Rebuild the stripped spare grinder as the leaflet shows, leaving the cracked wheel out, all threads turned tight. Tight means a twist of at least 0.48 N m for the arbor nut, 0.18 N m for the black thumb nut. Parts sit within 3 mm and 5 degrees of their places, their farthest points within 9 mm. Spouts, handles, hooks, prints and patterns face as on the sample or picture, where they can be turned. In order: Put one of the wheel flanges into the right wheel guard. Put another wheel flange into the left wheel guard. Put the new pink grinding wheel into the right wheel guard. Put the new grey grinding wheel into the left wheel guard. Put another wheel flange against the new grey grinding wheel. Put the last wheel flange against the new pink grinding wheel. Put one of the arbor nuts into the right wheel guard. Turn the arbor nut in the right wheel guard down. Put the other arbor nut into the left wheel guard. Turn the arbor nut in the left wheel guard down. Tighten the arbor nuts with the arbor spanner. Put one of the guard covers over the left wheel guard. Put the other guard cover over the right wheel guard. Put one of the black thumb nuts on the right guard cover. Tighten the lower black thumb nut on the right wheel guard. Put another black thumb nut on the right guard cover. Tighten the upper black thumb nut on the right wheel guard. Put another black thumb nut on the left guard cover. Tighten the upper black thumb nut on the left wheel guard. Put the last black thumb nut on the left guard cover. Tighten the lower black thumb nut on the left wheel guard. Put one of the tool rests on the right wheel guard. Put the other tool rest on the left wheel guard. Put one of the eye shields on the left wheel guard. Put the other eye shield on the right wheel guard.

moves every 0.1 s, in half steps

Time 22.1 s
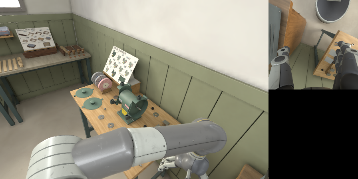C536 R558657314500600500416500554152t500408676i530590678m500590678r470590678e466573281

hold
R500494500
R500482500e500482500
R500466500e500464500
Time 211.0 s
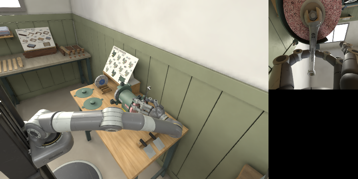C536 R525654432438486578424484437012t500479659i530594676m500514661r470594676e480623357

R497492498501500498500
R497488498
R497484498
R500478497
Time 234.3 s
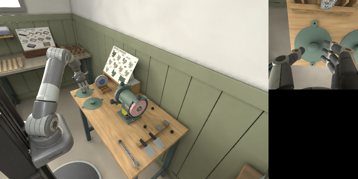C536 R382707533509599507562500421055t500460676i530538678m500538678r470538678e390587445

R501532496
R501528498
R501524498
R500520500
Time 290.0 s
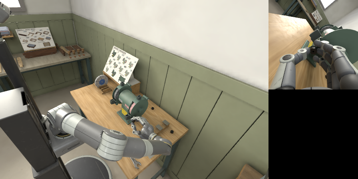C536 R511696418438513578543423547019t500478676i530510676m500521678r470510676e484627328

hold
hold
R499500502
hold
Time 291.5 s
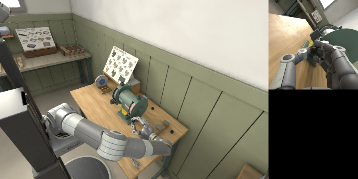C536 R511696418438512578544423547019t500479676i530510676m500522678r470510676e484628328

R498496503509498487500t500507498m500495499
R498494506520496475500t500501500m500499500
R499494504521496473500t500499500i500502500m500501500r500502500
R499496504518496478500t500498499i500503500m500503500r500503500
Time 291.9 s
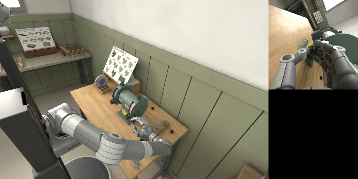C536 R511696418439512578531413539022t500477677i530510676m500522678r470511676e483630326

R500494500511496488500t500498499i500505500m500505500r500505500
R499490494508496499500t500498499i500505500r500505500
R488476486509492509500t500499499m500501500
R478470479511484512500m500499500
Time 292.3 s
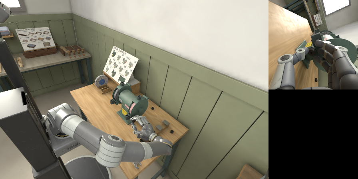C536 R510693417436508576528410533031t500471677i530515676m500526678r470516676e482632325

R475500480499482502500m500498500
R480538486486486488500t500502500i500504501r500504501
R505538506486504485500i500505501r500505501
R526532526488520489500r500498500
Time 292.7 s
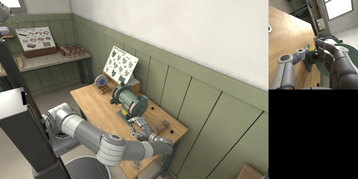C536 R507696414432514572522410538027t500473676i530519676m500524678r470527678e483631326

R537530534490526490500i500503501r500494499
R540530533490526490500m500495499
R532498527501522498500m500492498
R522470518515516506500m500496499
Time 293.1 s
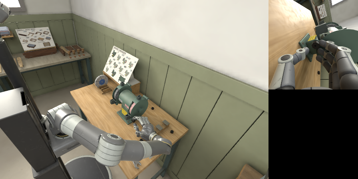C536 R515700420445520581524411538028t500474676i530527678m500525678r470522677e482630325

R494464498516498511500i500496499m500499500
R470472474509482511500
R460474467509474511500i500500501r500501500
R457470467509472511500t500506498i500501500
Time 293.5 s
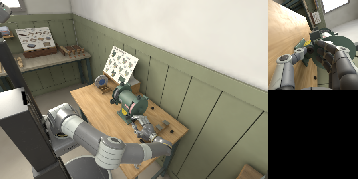C536 R511693417437507578529409531033t500467678i530521677m500523678r470521677e482634324

R466502476496476499500t500509497
R479540488484484489500t500505499i500501500
R507540507485502487500t500501500
R530528523491520489500r500496500
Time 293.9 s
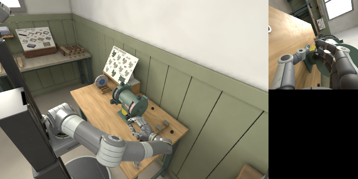C536 R507697415431514571522411539025t500475676i530522677m500523678r470529679e483632325

R539528532491528489500r500493499
R540530533488528489500r500498500
R534500529501522498500m500492498
R523468516517516507500
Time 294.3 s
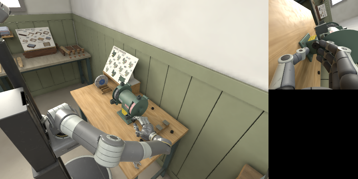C536 R515699421446519582524410537026t500475676i530525678m500524678r470523678e481631324

R496464499516498511500i500498500m500499500
R468472475510482510500
R459474468509474511500
R457470467508472513500
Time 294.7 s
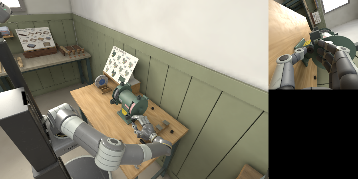C536 R511693418437506578529409531033t500467677i530523678m500523678r470523678e481635323

R467500474496476499500t500509498
R479538485484484489500i500501500
R505540506485502487500t500502500r500501500
R530530526491520489500
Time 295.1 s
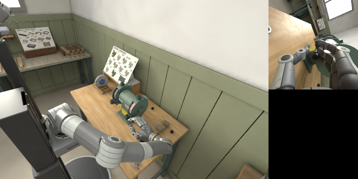C536 R507696415431514571522410539025t500475676i530523678m500523678r470529679e482633325

R540528533491528489500t500499500r500493498
R540530533488528489500r500497499
R532500527501522498500m500492498r500499500
R522468518517516507500
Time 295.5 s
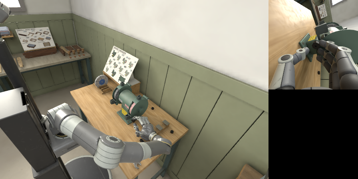C536 R515699421446519582524410537027t500474676i530525677m500524678r470523678e481632323

R496464499516498511500i500498501m500499500
R468472475509482511500
R459474468509474511500
R456468469509472511500t500506499
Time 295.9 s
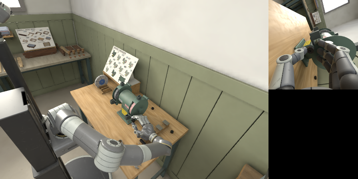C536 R512694419440508579529409531032t500468677i530523678m500523678r470524678e481636322

R466500476496476499500t500509498
R480540486484484489500t500505499i500501500
R508540506485504487500t500501500
R530528526491520489500
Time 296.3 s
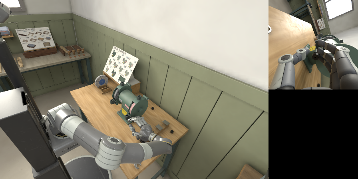C536 R507696415432514572522410539025t500475676i530523678m500523678r470529679e482633324

R537528534491526489500r500493499
R540532533490528490500r500497499
R532500527503524500500m500492498r500499500
R522468518515516506500i500497500
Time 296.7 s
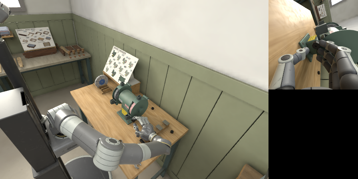C536 R515699421446518582525410536026t500474676i530525678m500524679r470523678e480633322

R496464502515498510500i500498500m500499499
R469472478509480511500
R459474468509474511500
R457466470509474511500t500506498i500501500
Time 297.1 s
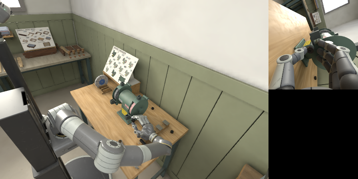C536 R511693418437507578529409531032t500467678i530523678m500523678r470523678e481637322

R471486479501480506500t500509498
R487514491494488498500
R495516497495494497500t500502500
Rt500499500
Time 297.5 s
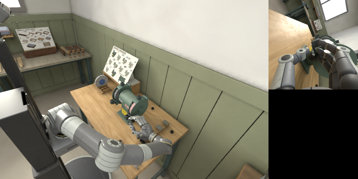C536 R506693415430507571526410535024t500475676i530524678m500523678r470523678e482636323

Rt500499500
hold
R498502499498500499500
R493514495495496494500
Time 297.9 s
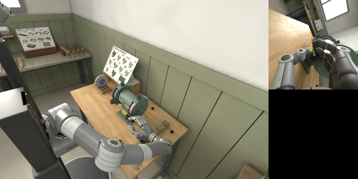C536 R506693414430508571526410535025t500475676i530524678m500523678r470523678e482636323

R493524495490496490500
R512526511490508490500
R529526528491522491500
R539528535490528490500r500492498
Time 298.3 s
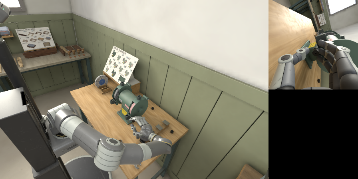C536 R510698417438517576522411539032t500475676i530524678m500530679r470525679e481634323

R540530533490526490500m500495500r500497499
R532498527504522498500m500491499r500499500
R522468518517516507500i500497500m500496499r500501500
R494464501516498511500i500498501m500499500
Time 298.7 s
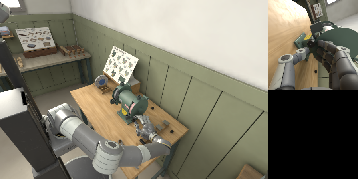C536 R516696422447512584528409531025t500475676i530523677m500522678r470523678e480636321

R469472478509480511500m500501500
R459474468508474510500
R456468469509474511500
R464498475497476500500t500508498i500501500
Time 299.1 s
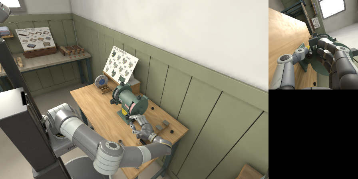C536 R507691415432504574528409532028t500472676i530523678m500523678r470524678e480638321

R479538485484484489500
R507540507485502487500t500502500
R530530526489520488500
R539528535491526489500t500499500r500493499
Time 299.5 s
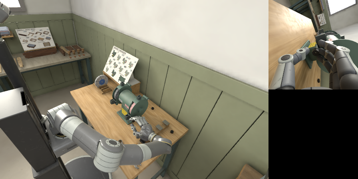C536 R510698417438517576522410538031t500475676i530524678m500530679r470525678e481635322

R540530533490526490500r500497500
R532500527503522500500m500492499r500499500
R521468519515516506500i500497500m500496499
R496464502515500510500m500499500
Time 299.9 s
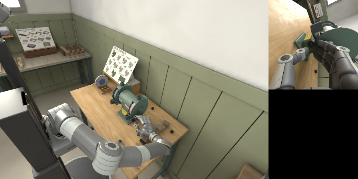C536 R516696422447512584528409531025t500474676i530521677m500523678r470523678e480636320

R469470478509482511500
R457474467508474513500i500502501
R456470469508472513500t500506499
R464500477496476499500t500509498i500501500
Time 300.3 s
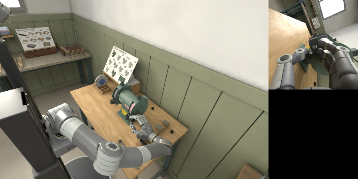C536 R507691415432505573528410532028t500472676i530523678m500523678r470523678e480638321

R480538486485484487500t500505499
R507538505486504488500t500502500e500496500
R528530527491520489500
R538530536491526489500t500499500r500494499
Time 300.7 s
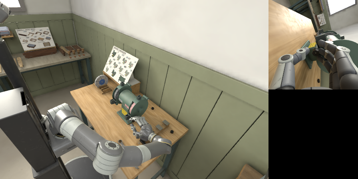C536 R510698417437517576522410538031t500475676i530524678m500529679r470525678e480637321

R542530534488526489500
R533502530501522498500m500492499r500499500
R523468519517516507500m500496499
R498466503516500511500i500500501m500499500
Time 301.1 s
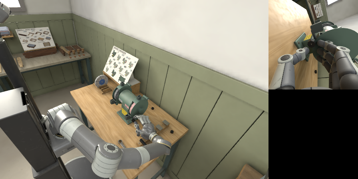C536 R516696422447512584528409531025t500474676i530522677m500523678r470523678e479638319

R469472478509482511500
R457472467508474513500i500501501
R454468468508472513500t500505499
R461498475496478499500t500508499
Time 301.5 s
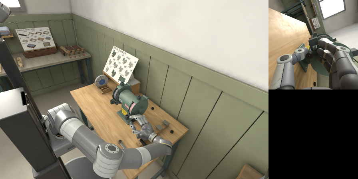C536 R507691415432505573528409532028t500472676i530524678m500523678r470523678e480640320

R479538485484484489500
R508540506485502487500t500502500
R529530528491520489500
R538530536491526489500t500499500r500493499
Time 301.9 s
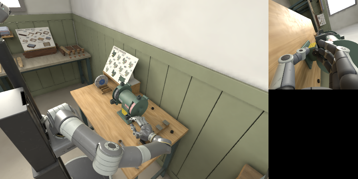C536 R509698417437517576522410538031t500475676i530524678m500529679r470525679e480637321

R541532532488524489500m500496499r500497499
R521508522499508502500m500492498r500499500
R503482507512494511500m500495499
R499482504510492510500m500499500
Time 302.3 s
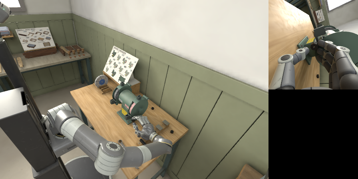C536 R513698421439513578526410535025t500474676i530523678m500523678r470523678e481640322

hold
hold
hold
R499500502t500504500i500496500m500496500r500495500
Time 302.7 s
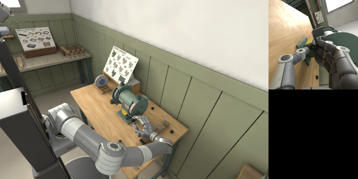C536 R513697420439513578526410535026t500474676i530523678m500523678r470523678e482640322

R498500503t500505500i500495500m500495500r500494500
R498500503498500503500t500505500i500495500r500494500
R499500502497500505500t500505500i500495500m500495500r500494500
R499500502495502507500t500502500i500495500m500495500r500494500
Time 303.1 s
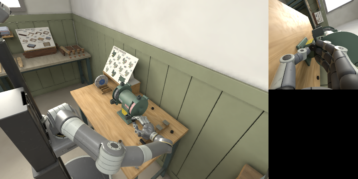C536 R513697421438512578528411536015t500479676i530517678m500517678r470516679e482640323

R500500500494502508500t500500499i500495500m500495500r500494500
R498500499490502510500t500499500i500495500m500495500r500494500
R498502499488502514500i500495500m500500499r500494500
R498502499489502516500i500495500m500501500r500495500
